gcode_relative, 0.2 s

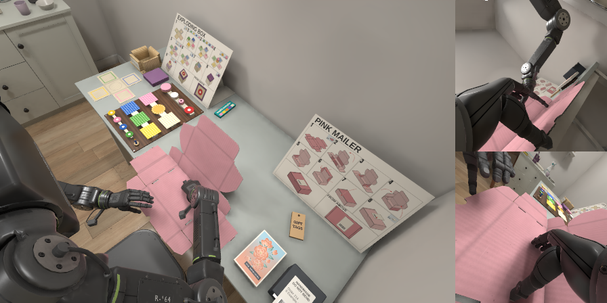R 386 -47 15, 0 2 -100, 16 99 2, 81, tips 12 -11 103, 18 89 104, 4 90 106, -11 90 102, -24 88 86. L 234 17 40, 58 -57 -58, -42 40 -81, 81, tips 13 10 103, 18 -88 105, 3 -89 105, -11 -90 102, -24 -88 86. Base. Camera 218 -381 858, 41 39 -82, 74 -67 5

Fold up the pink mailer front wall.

T1 G91 G1 X-2.0 Y-2.9 Z-5.6 A0.0 B0.0 C-0.5 S80.6
T2 G91 G1 X-1.1 Y-3.2 Z-6.4 A0.0 B0.0 C-0.5 S80.6
